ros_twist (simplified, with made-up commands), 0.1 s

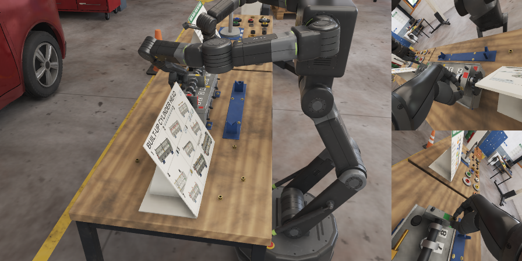R 449 -296 187, 0 0 -100, -10 -100 0, 2, tips 16 35 125, 16 59 125, 7 45 63, -10 43 56, -22 42 51. L 515 90 187, 0 0 -100, 72 70 0, 3, tips 17 -33 124, 17 -58 124, 7 -45 63, -10 -43 56, -22 -42 51. Base. Camera 200 1379 860, 16 -82 -55, -98 -18 -1

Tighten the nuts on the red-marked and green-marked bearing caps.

right_twist: {linear: {x: 0.000, y: 0.000, z: 0.000}, angular: {x: 0.01, y: 0.00, z: 1.90}}
right_gripper: {position: 0.004}
right_thumb: {thumb_x: 0.000, thumb_y: 0.000, thumb_z: 0.000}
right_index: {index_x: -0.002, index_y: 0.010, index_z: 0.001}
right_middle: {middle_x: 0.000, middle_y: 0.000, middle_z: 0.000}
right_ring: {ring_x: 0.000, ring_y: 0.000, ring_z: 0.000}
right_little: {little_x: 0.000, little_y: 0.000, little_z: 0.000}
left_twist: {linear: {x: 0.003, y: 0.003, z: 0.002}, angular: {x: 0.02, y: 0.00, z: 1.93}}
left_gripper: {position: 0.004}
left_thumb: {thumb_x: 0.000, thumb_y: 0.000, thumb_z: 0.000}
left_index: {index_x: 0.000, index_y: 0.000, index_z: 0.000}
left_middle: {middle_x: 0.000, middle_y: 0.000, middle_z: 0.000}
left_ring: {ring_x: 0.000, ring_y: 0.000, ring_z: 0.000}
left_little: {little_x: 0.000, little_y: 0.000, little_z: 0.000}
cmd_vel: {linear: {x: 0.000, y: 0.000}, angular: {z: 0.00}}
